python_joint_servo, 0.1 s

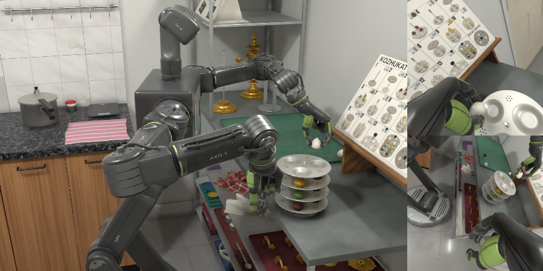R joints 74 100 -61 122 118 -85 -50, 279 -380 222, -7 -22 -97, 26 94 -23, 18, tips 15 31 124, 23 63 126, 6 63 125, -10 40 66, -21 39 60. L joints 95 30 -86 113 61 -80 82, 484 22 226, 1 -12 -99, -99 10 -2, 24, tips 15 -27 124, 24 -66 125, 6 -66 125, -10 -43 56, -22 -42 51. Torso joints 457. Base. Camera 238 -1361 800, -8 92 -37, 100 8 -1
right.servo_j([1.288, 1.748, -1.061, 2.133, 2.060, -1.478, -0.875])
right.gripper.move(0.018)
right.move_thumb(0.015, 0.031, 0.124)
right.move_index(0.023, 0.063, 0.126)
right.move_middle(0.006, 0.063, 0.125)
right.move_ring(-0.010, 0.040, 0.066)
right.move_little(-0.021, 0.039, 0.060)
left.servo_j([1.661, 0.523, -1.500, 1.966, 1.057, -1.399, 1.422])
left.gripper.move(0.024)
left.move_thumb(0.015, -0.027, 0.124)
left.move_index(0.024, -0.066, 0.125)
left.move_middle(0.006, -0.066, 0.125)
left.move_ring(-0.010, -0.043, 0.056)
left.move_little(-0.022, -0.042, 0.051)
torso.move(0.457)
base.move(0.000, 0.000, 0.000)

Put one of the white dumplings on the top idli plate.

right.servo_j([1.289, 1.748, -1.060, 2.135, 2.061, -1.478, -0.873])
right.gripper.move(0.017)
right.move_thumb(0.015, 0.032, 0.124)
right.move_ring(-0.010, 0.041, 0.066)
left.servo_j([1.652, 0.484, -1.499, 1.923, 1.047, -1.375, 1.391])
left.gripper.move(0.009)
left.move_thumb(0.016, -0.036, 0.122)
left.move_index(0.023, -0.061, 0.124)
left.move_middle(0.006, -0.061, 0.123)
left.move_little(-0.022, -0.041, 0.051)
